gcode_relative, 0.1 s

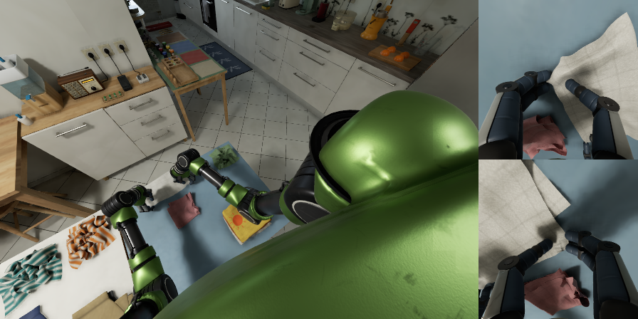R 551 -11 835, 0 0 -100, -42 -91 0, 18, tips 0 -17 143, 12 19 145, -12 18 145. L 548 190 838, 0 -1 -100, 86 -51 0, 23, tips 0 20 144, 12 -20 146, -12 -20 146. Base. Camera 90 -39 1649, 43 -31 -85, -58 -82 0

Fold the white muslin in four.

T1 G91 G1 X-0.8 Y0.7 Z-0.7 A0.0 B0.0 C0.0 S7.2
T1 M100 (index) 0.0 -1.6 -0.1
T1 M100 (middle) 0.0 -1.2 -0.4
T2 G91 G1 X1.0 Y-0.3 Z0.4 A0.0 B0.0 C0.0 S20.4
